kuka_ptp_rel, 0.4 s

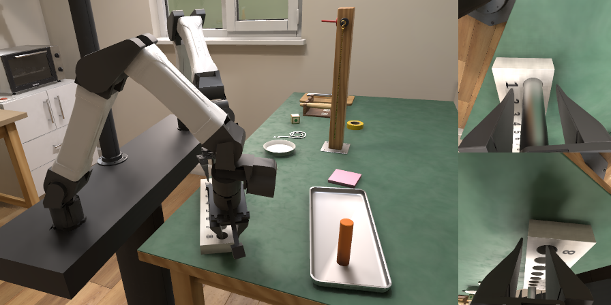R joints 12 30 107 49 63 -104, 391 -191 805, -19 43 -88, -92 -40 0, 30. L joints 50 20 117 28 88 -8, 279 36 824, 14 -23 -96, 86 51 0, 55. Camera 625 -787 1300, -32 85 -41, 94 33 -5

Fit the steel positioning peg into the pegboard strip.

R: PTP_REL {A1 0.01, A2 0.01, A3 0.00, A4 -0.23, A5 -0.50, A6 0.67}
R: GRIP(16.5)
L: PTP_REL {A1 0.08, A2 0.00, A3 -0.02, A4 0.00, A5 -0.13, A6 0.09}
L: GRIP(14.8)
